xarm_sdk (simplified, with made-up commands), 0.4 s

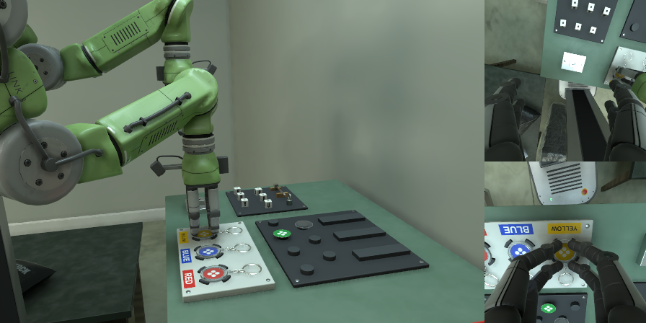R 300 -50 21, 0 0 -100, 17 99 0, 7, tips 19 -11 147, 18 12 147, -18 12 146, -18 -11 147. L 317 155 191, 0 0 -100, 0 -100 0, 126, tips 18 74 147, 18 -74 147, -18 -74 147, -18 74 147. Base. Camera 131 -707 319, 35 90 -25, 93 -37 -3
right.set_servo_cartesian([300.4, -50.0, 20.7, 179.9, -0.2, 170.2])
right.set_gripper_position(46)
right.move_thumb(18.8, -11.1, 146.7)
right.move_index(18.4, 11.8, 146.9)
right.move_middle(-18.4, 11.6, 146.5)
right.move_ring(-18.4, -11.5, 146.8)
left.set_servo_cartesian([316.9, 154.5, 191.3, 180.0, 0.1, 0.0])
left.set_gripper_position(850)
left.move_thumb(18.4, 74.0, 146.6)
left.move_index(18.4, -74.1, 146.5)
left.move_middle(-18.4, -74.1, 146.5)
left.move_ring(-18.4, 74.1, 146.5)
base.move(0.0, 0.0, 0.0)

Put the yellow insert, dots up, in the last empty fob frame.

right.set_servo_cartesian([299.9, -49.8, 21.4, 179.9, -0.2, 170.2])
right.set_gripper_position(114)
right.move_thumb(18.8, -16.1, 146.7)
right.move_index(18.4, 16.9, 146.9)
right.move_middle(-18.4, 16.8, 146.5)
right.move_ring(-18.4, -16.6, 146.8)
left.set_servo_cartesian([316.8, 154.6, 191.4, 180.0, 0.1, 0.0])
